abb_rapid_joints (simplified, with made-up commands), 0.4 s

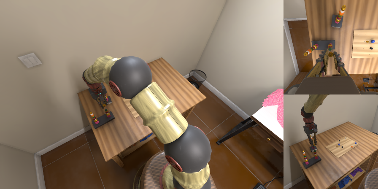R joints -34 23 30 79 0 48 11, 557 355 210, 0 0 -100, 38 -92 0, 18. Torso joints 256. Base. Camera 50 184 977, 57 -11 -81, -18 -98 0
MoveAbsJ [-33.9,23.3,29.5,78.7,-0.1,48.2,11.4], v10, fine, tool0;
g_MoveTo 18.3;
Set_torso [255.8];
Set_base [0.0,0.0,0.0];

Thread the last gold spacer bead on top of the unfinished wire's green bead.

MoveAbsJ [-34.1,23.6,29.6,78.5,0.1,47.8,11.4], v20, fine, tool0;
g_MoveTo 8.8;
Set_base [0.2,-0.1,0.0];
